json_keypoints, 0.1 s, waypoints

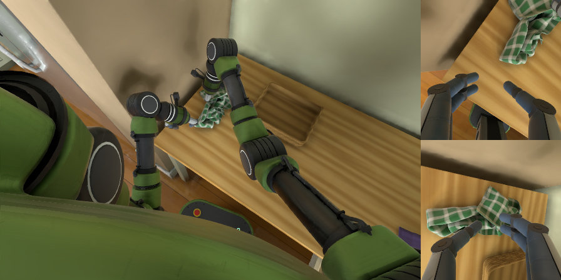R 593 209 884, 40 17 -90, 92 -4 40, 30, tips 0 -24 145, 12 23 147, -12 23 147. L 406 258 867, 27 4 -96, 30 -95 5, 43, tips 0 31 145, 12 -29 147, -12 -29 146. Base. Head 21 65. Camera 90 23 1543, 39 15 -91, 36 -93 0
{"right": {"points": [544.5, 188.3, 991.8, 570.0, 209.8, 873.9, 615.4, 207.7, 893.7], "thumb": [0.0, -23.7, 145.4], "index": [11.5, 22.8, 146.8], "middle": [-11.5, 23.2, 146.7]}, "left": {"points": [373.3, 253.8, 982.4, 415.0, 228.6, 868.4, 396.0, 288.4, 865.5], "thumb": [0.0, 30.7, 145.3], "index": [11.5, -29.1, 146.7], "middle": [-11.5, -29.3, 146.1]}, "base": [0.0, 0.0, 0.000], "head": [0.364, 1.137]}

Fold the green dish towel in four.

{"right": {"points": [538.1, 173.9, 980.9, 569.0, 200.6, 865.4, 612.1, 208.9, 889.7], "thumb": [0.0, -23.7, 146.2], "index": [11.5, 23.2, 147.1], "middle": [-11.5, 23.2, 146.8]}, "left": {"points": [374.2, 253.6, 982.3, 416.0, 228.1, 868.2, 396.8, 288.6, 865.3], "thumb": [0.0, 30.8, 145.2], "index": [11.5, -29.4, 146.8], "middle": [-11.5, -29.4, 146.1]}, "base": [0.4, -0.2, 0.000]}
